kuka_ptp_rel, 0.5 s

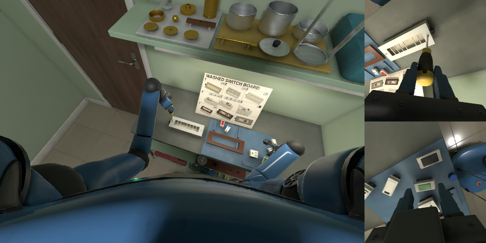R joints 53 1 94 0 -95 72, 296 -504 913, 0 0 -100, -82 57 0, 52. L joints -10 17 101 13 -105 -40, 550 86 1073, 17 -24 -95, 81 58 0, 32. Torso joints 845. Base. Camera 95 1 1751, 47 1 -88, 2 -100 0

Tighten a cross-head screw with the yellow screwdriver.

R: PTP_REL {A1 -0.08, A2 0.06, A3 -0.16, A4 -0.03, A5 0.08, A6 0.08}
L: PTP_REL {A1 0.67, A2 1.85, A3 -2.46, A4 11.59, A5 -3.03, A6 27.51}
L: GRIP(0.0)
